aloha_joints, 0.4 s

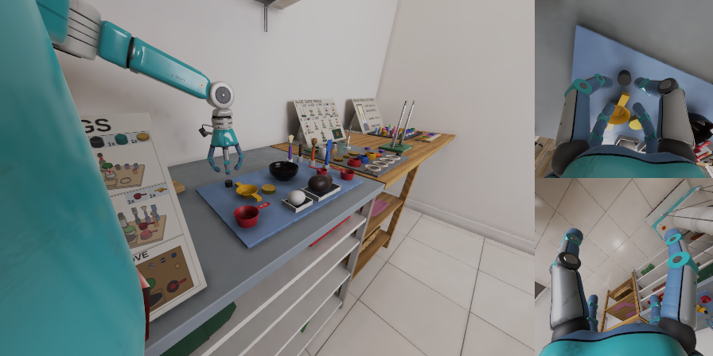R joints 88 87 -62 104 -70 104 130, 410 -388 353, -1 0 -100, 1 100 0, 126, tips 0 -73 123, 72 0 123, 0 72 123, -72 0 123. L joints 40 93 -61 92 -85 65 75, 385 567 77, 1 -1 -100, 42 91 0, 43, tips 0 28 123, 29 0 123, 0 -28 123, -28 0 123. Torso joints 426. Base. Head 50 25. Camera 137 70 291, 58 69 -42, 76 -64 0
[0.702, 1.617, -1.059, 1.613, -1.478, 1.141, 1.305, 0.34, 0.000, 0.028, 0.123, 0.029, 0.000, 0.123, 0.000, -0.028, 0.123, -0.028, 0.000, 0.123, 1.533, 1.527, -1.081, 1.822, -1.227, 1.807, 2.276, 1.00, 0.000, -0.073, 0.123, 0.072, 0.000, 0.123, 0.000, 0.072, 0.123, -0.072, 0.000, 0.123, 0.426, 0.000, 0.000, 0.000, 0.870, 0.437]

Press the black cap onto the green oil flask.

[0.664, 1.535, -1.087, 1.544, -1.530, 1.084, 1.300, 0.34, 0.000, 0.029, 0.123, 0.028, 0.000, 0.123, 0.000, -0.029, 0.123, -0.029, 0.000, 0.123, 1.533, 1.528, -1.081, 1.823, -1.226, 1.807, 2.276, 1.00, 0.000, -0.073, 0.123, 0.072, 0.000, 0.123, 0.000, 0.072, 0.123, -0.072, 0.000, 0.123, 0.426, 0.000, 0.000, 0.000, 0.869, 0.437]
